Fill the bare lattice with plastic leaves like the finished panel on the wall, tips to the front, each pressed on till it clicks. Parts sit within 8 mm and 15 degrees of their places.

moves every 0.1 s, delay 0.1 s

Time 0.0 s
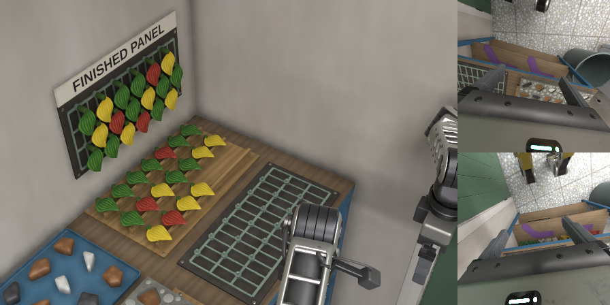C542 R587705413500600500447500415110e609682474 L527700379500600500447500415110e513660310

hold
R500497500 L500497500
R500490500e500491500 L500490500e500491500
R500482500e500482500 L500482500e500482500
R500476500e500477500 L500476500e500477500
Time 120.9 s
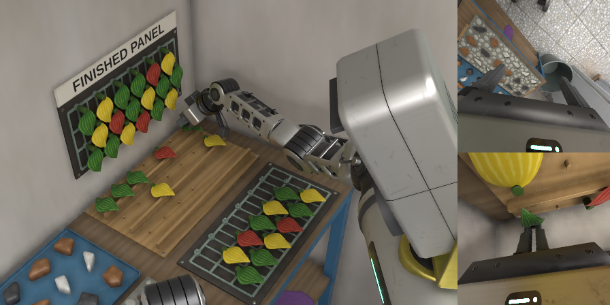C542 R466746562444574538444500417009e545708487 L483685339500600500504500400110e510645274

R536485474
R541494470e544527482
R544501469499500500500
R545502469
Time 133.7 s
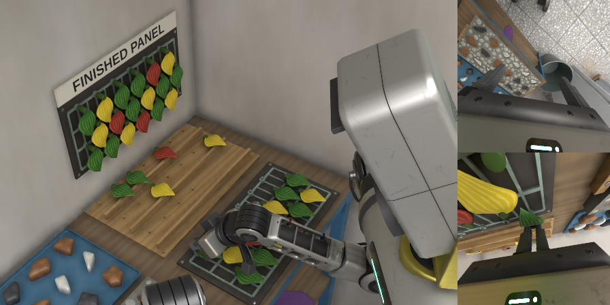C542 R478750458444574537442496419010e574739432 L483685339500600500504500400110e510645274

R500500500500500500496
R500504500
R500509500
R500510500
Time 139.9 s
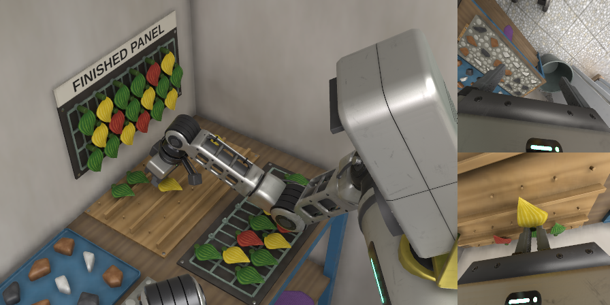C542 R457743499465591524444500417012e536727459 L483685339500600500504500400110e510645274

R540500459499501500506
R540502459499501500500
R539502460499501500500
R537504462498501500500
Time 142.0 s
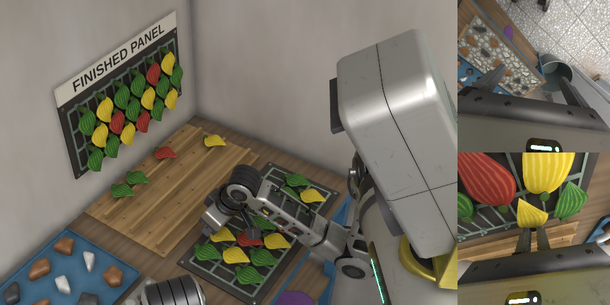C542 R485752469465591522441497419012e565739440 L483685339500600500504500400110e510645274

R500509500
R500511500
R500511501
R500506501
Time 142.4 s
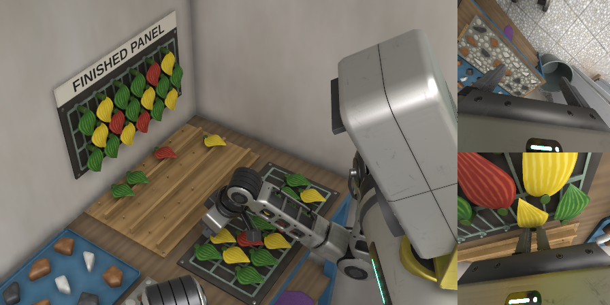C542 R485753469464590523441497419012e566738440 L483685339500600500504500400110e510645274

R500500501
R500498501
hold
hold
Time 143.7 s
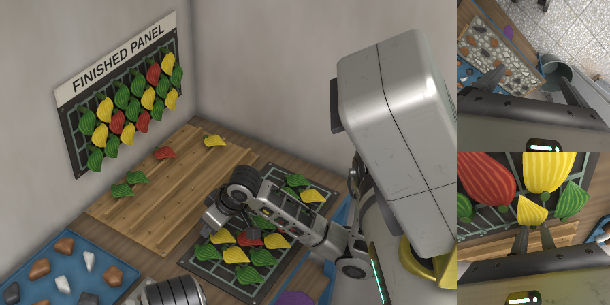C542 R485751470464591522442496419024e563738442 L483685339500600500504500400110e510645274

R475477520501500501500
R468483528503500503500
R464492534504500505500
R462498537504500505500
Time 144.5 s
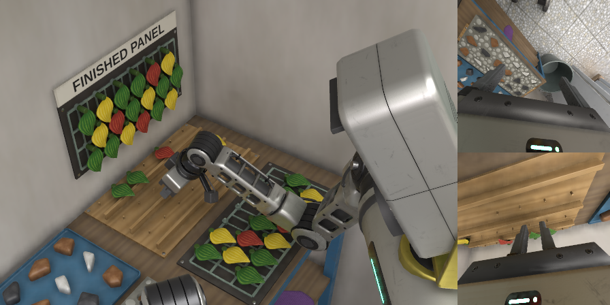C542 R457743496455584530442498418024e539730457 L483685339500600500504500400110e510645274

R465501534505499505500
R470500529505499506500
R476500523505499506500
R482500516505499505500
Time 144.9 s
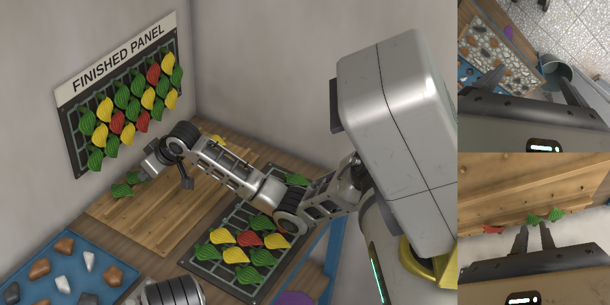C542 R443743510449579534443499418024e532724461 L483685339500600500504500400110e510645274

R488500510504500505500
R494500505
R499500502501500502500
hold
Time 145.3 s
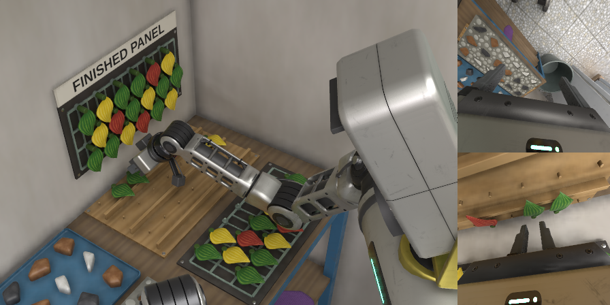C542 R439743514445574538443500418024e531723462 L483685339500600500504500400110e510645274

hold
R497504501
R494508503
R490513506
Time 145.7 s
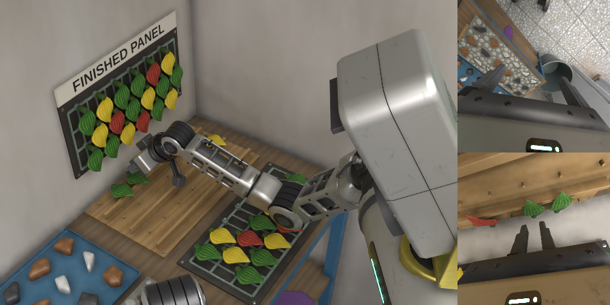C542 R438744514444574538444500417024e530723462 L483685339500600500504500400110e510645274

R488516508
R489516507
R491513506501499499496
R493509504
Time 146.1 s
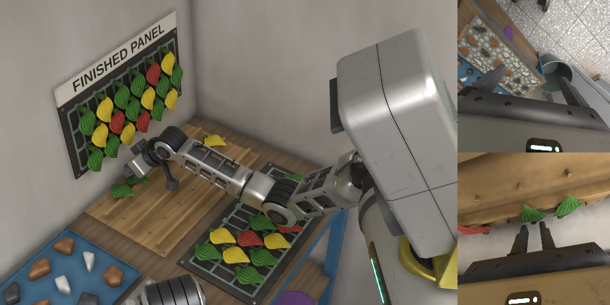C542 R433750517444574538444500417021e526720462 L483685339500600500504500400110e510645274

R496505502500500500496
R498502501
R499501500500500500496
R500500500500500500500
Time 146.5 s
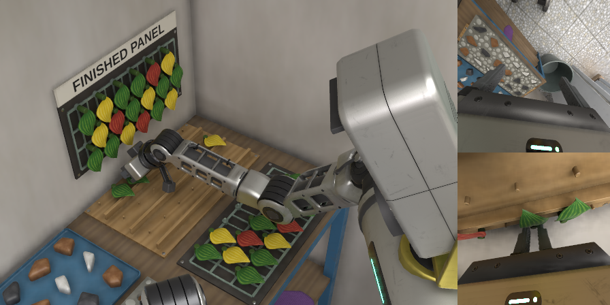C542 R432752518444574538444500417013e525719463 L483685339500600500504500400110e510645274

R500500500500500500497
hold
R500500500500500500497
R500500500500500500497
hold
R500500500500500500497
hold
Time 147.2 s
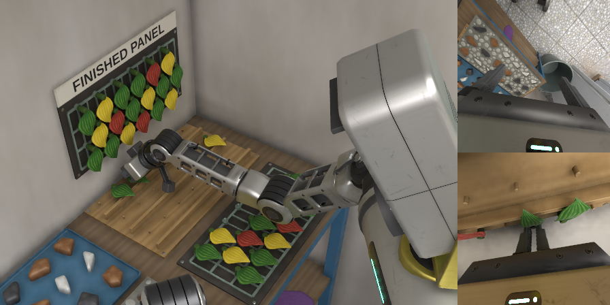C542 R432752518444574538444500417010e525719462 L483685339500600500504500400110e510645274

hold
R500496500
R501491500
R504487498
R508485495
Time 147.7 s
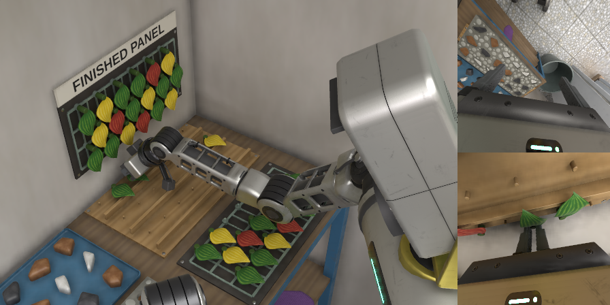C542 R432749518444574538444500417011e526719463 L483685339500600500504500400110e510645274

R517480488
R528477482
R538484478
R543494475499500500506
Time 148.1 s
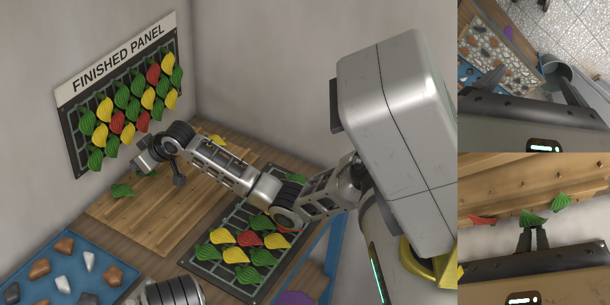C542 R443741511444574538444501417011e535726461 L483685339500600500504500400110e510645274

R546500473
R547501473499500500500
R547502472
R547502472499500500500
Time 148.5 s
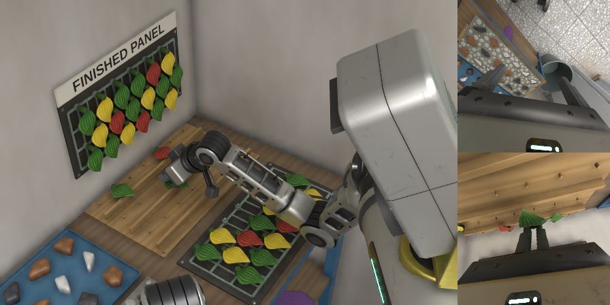C542 R463740499444574537444499417012e553734454 L483685339500600500504500400110e510645274

R547502473499501500500
R546501473498501500500
R545502474
R542503476499500500500
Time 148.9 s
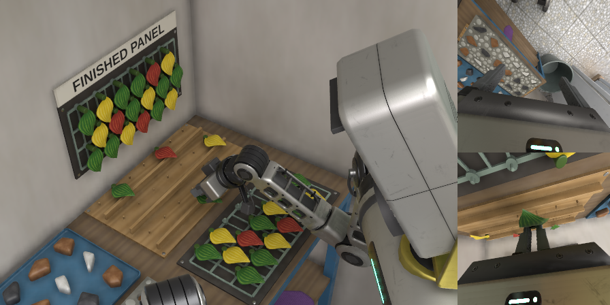C542 R483741487444574536443498418012e571737445 L483685339500600500504500400110e510645274

R534510481
R523516486
R512517493
R504513498
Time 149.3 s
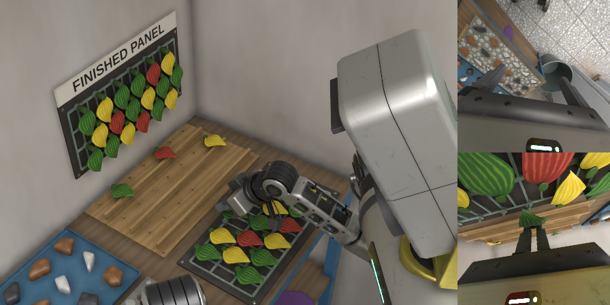C542 R493746481444574536443497418012e584736436 L483685339500600500504500400110e510645274

R501508500
hold
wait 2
R500501499
R500502499
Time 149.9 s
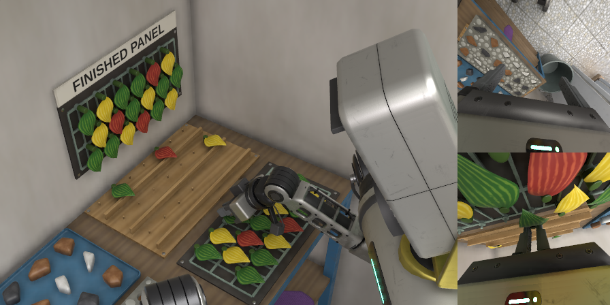C542 R493748481444574536443497418012e585736435 L483685339500600500504500400110e510645274

R500504499
R500506500
hold
R500502500
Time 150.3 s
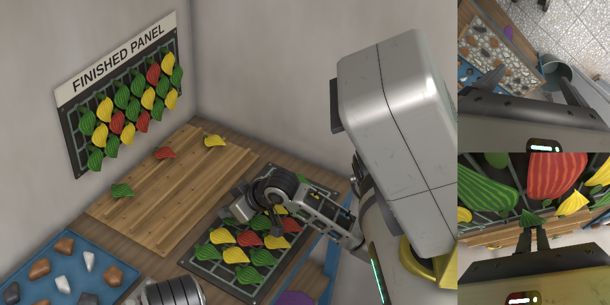C542 R493750481444574536443497418012e586736435 L483685339500600500504500400110e510645274

hold
hold
R500504500500500500492
R500509500
R500511500
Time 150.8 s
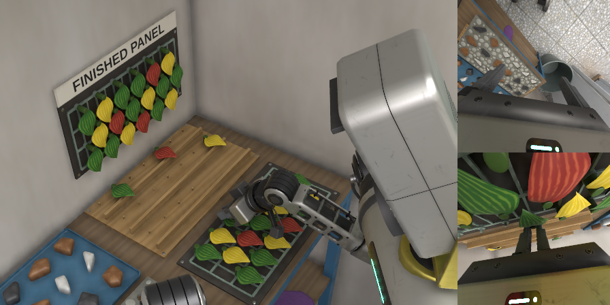C542 R493751481444574536444497418011e587736434 L483685339500600500504500400110e510645274

R500511500499500500500
R500506500
R500500500
R500499500
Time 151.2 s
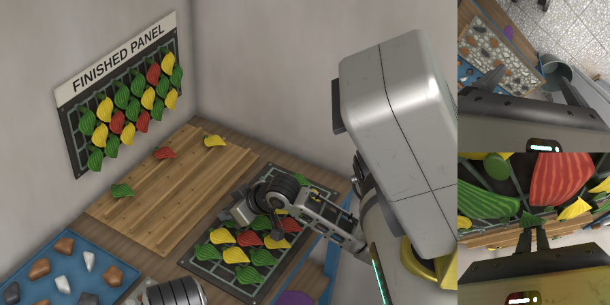C542 R493751481443573537444497417011e587735434 L483685339500600500504500400110e510645274

R500498500
hold
hold
R500498500500500500513
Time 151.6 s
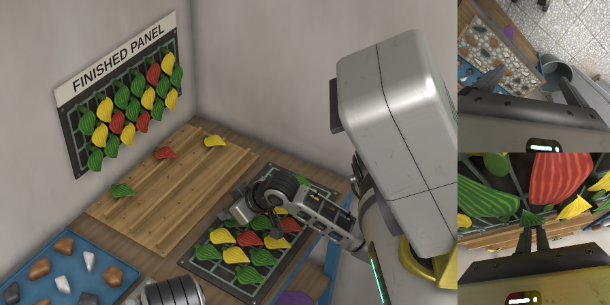C542 R493751481444575536444497418011e586736434 L483685339500600500504500400110e510645274

hold
hold
hold
R500500500
R497494502
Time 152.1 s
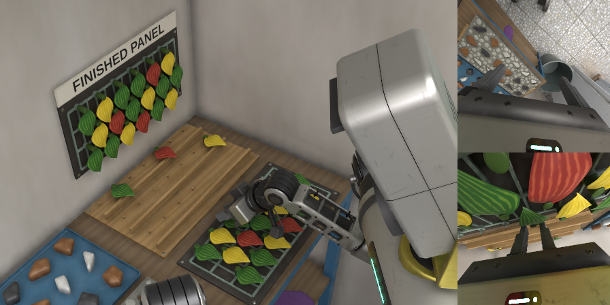C542 R493750481444575536444497418024e586736434 L483685339500600500504500400110e510645274

R491487505
R479481510
R468480514
R458486516
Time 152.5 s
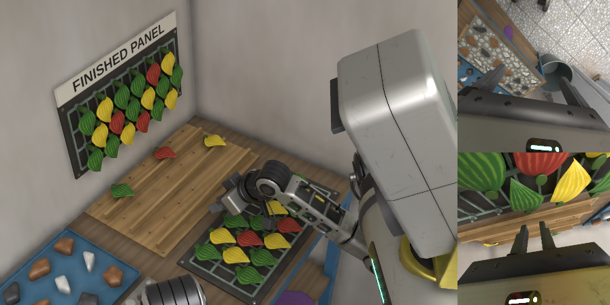C542 R485743485444575536444497418024e575737442 L483685339500600500504500400110e510645274

R451494516501500500500
R448499516
R448501515501500500500
R448501515
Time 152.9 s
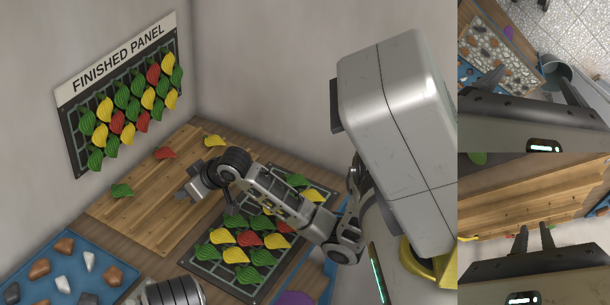C542 R464742492444574536443498418024e554736450 L483685339500600500504500400110e510645274

R448501515501500500500
R449502514
R452502513501499500500
R459501512
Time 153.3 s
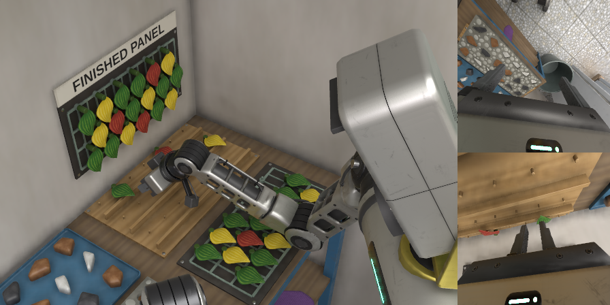C542 R442743498445574537444499417024e535729454 L483685339500600500504500400110e510645274

R467501510501500500500
R477501506
R485501503
R493501501
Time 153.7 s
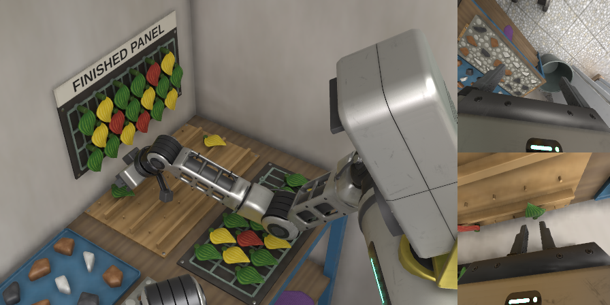C542 R431743502445574538443500418024e526723456 L483685339500600500504500400110e510645274

hold
hold
R497504501
R494508503
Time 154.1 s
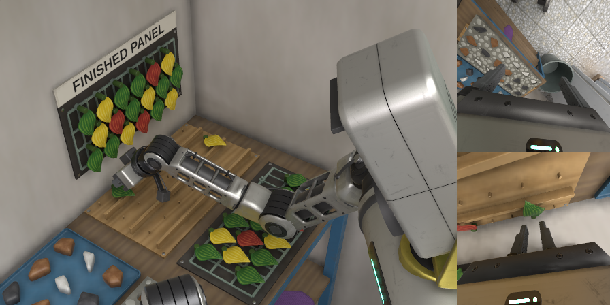C542 R430743502445574538444500417024e525723456 L483685339500600500504500400110e510645274

R490513506501500500500
R488516508
R489515508
R491512507500500500496
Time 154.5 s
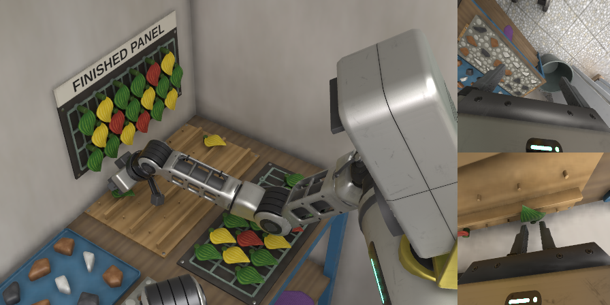C542 R426750505445574538444500417024e522721456 L483685339500600500504500400110e510645274

R493508505
R496505503500500500496
hold
R500501500500500500496
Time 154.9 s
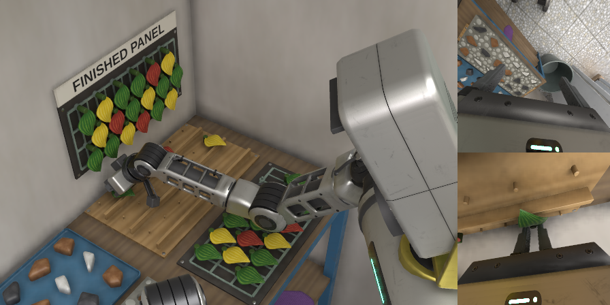C542 R424752506445574538444500417016e520719457 L483685339500600500504500400110e510645274

hold
R500500500500500500497
hold
R500500500500500500497
R500500500500500500497
hold
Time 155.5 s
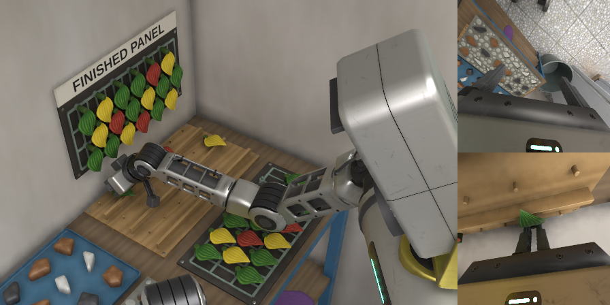C542 R424752506445574538444500417011e520719457 L483685339500600500504500400110e510645274

R500500500500500500497
hold
R500496500
R500491499
R503487498500500500497
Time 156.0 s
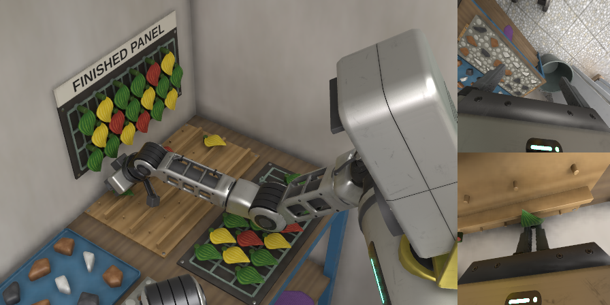C542 R424750506445574538443500417010e520719457 L483685339500600500504500400110e510645274

R507485496
R518481492
R528478489
R539484490
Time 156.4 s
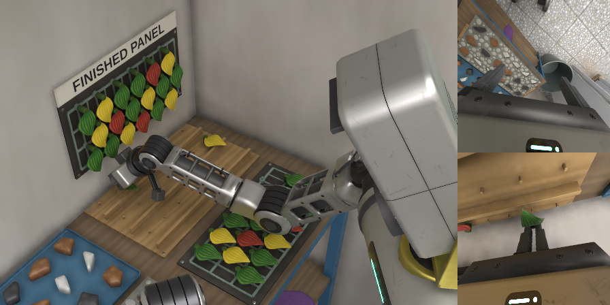C542 R431742503445574538444500417009e526723456 L483685339500600500504500400110e510645274

R547493492
R550499493499500500500
R551500493
R552501493499501500500
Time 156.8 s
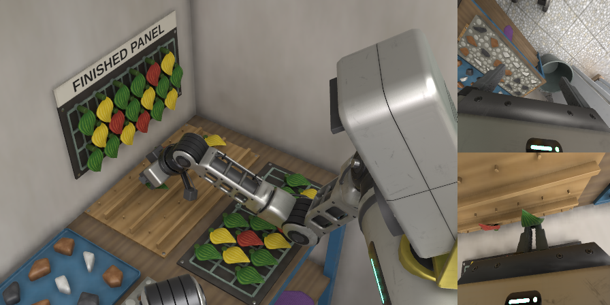C542 R452740500444574538444500417009e543731455 L483685339500600500504500400110e510645274

R552502493
R551502493499501500500
R552501493499501500500
R552501493499501500500
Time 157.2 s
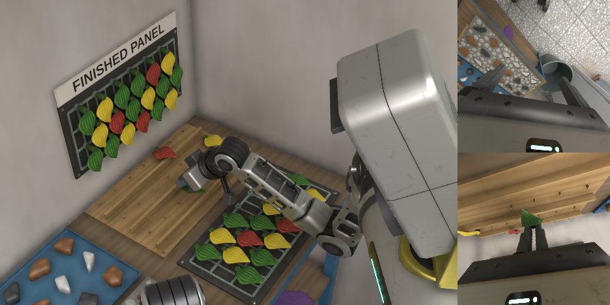C542 R474740496444574538443498418009e562736451 L483685339500600500504500400110e510645274

R551502493499501500500
R549502494499501500500
R546504494499501500500
R536510496
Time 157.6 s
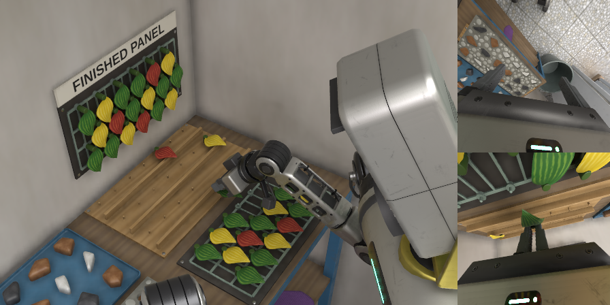C542 R495741493444574537442497419009e581736444 L483685339500600500504500400110e510645274

R524515497499501500500
R512516499
R504513499
R500507500
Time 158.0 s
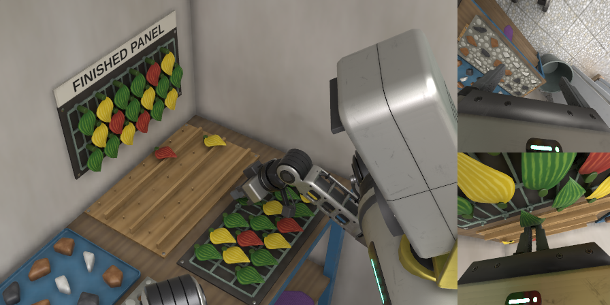C542 R501747493445574537441496419010e589734438 L483685339500600500504500400110e510645274

R500503500500500499506
hold
hold
hold
R500500500500500500506
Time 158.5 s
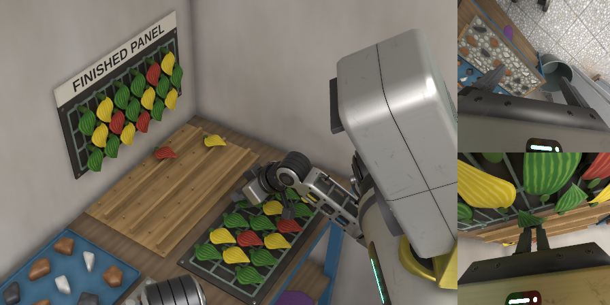C542 R501748493445575537441497419012e589734438 L483685339500600500504500400110e510645274

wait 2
R501501500
R501502500
R501504500
R500506499
hold
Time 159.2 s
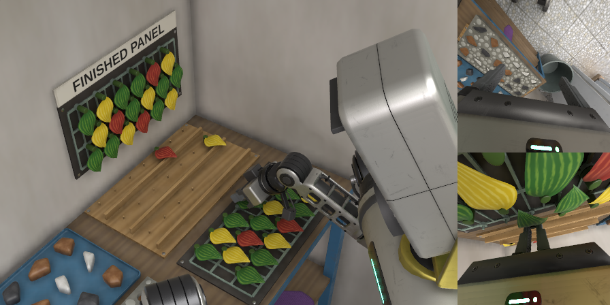C542 R502749492445575537441497419012e589734437 L483685339500600500504500400110e510645274

R500502500
hold
hold
R500505500500500500492
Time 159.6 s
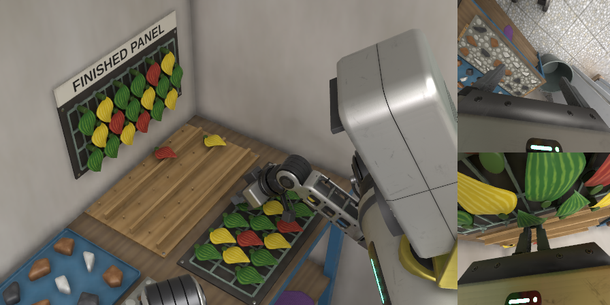C542 R501750492445575537441497419012e589734437 L483685339500600500504500400110e510645274

R500509500
R500510500
R501511500
R501506500
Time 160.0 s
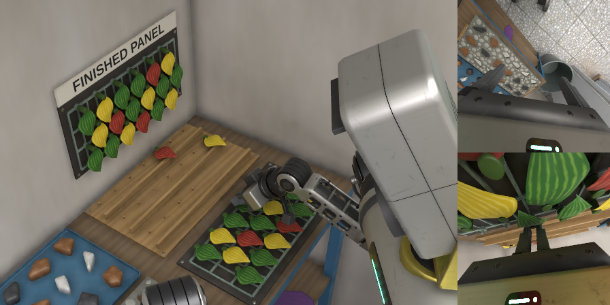C542 R501751492444573539441497419012e590734435 L483685339500600500504500400110e510645274

R501500500
R500498500
hold
hold
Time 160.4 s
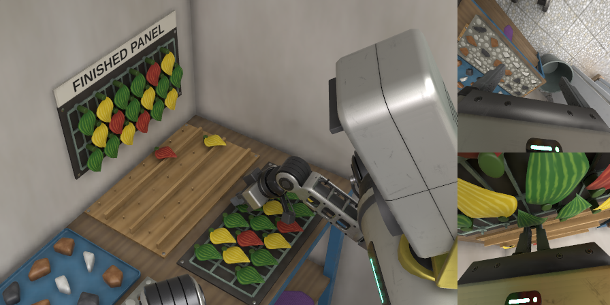C542 R501751492445575537441497419012e589734436 L483685339500600500504500400110e510645274

hold
R501498500500500501513
hold
hold
R500500500
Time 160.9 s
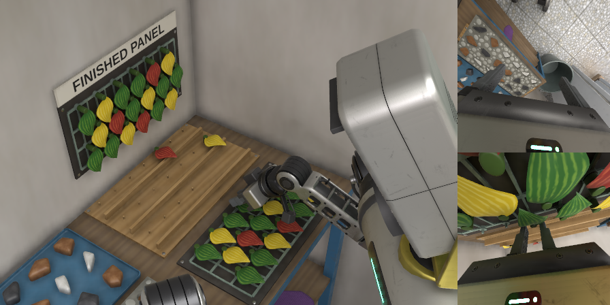C542 R502750492445574538441497419025e590734436 L483685339500600500504500400110e510645274

R499500501
R496494503
R492488506
R483482513
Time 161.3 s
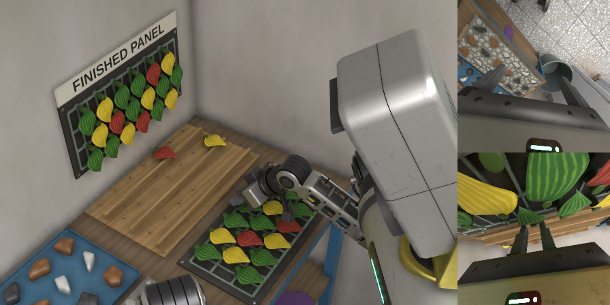C542 R500748493445574537441497419025e587735439 L483685339500600500504500400110e510645274

R474480521
R466486529
R463494534501499499500
R462499536
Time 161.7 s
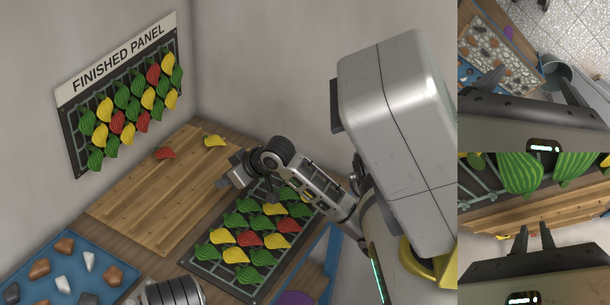C542 R489742503445575537441497419025e572735453 L483685339500600500504500400110e510645274

R462501536501499500500
R461501536
R461501537501499500500
R462502536
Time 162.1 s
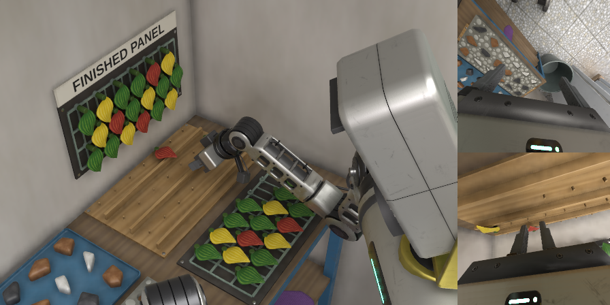C542 R472742519445575537442498419025e557729465 L483685339500600500504500400110e510645274

R465502533501499500500
R470501528
R476501523502499500500
R483501516
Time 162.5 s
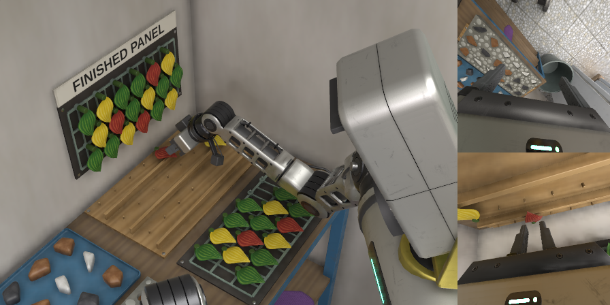C542 R458742533445574537443499418025e544722473 L483685339500600500504500400110e510645274

R489501509
R495501504
hold
hold
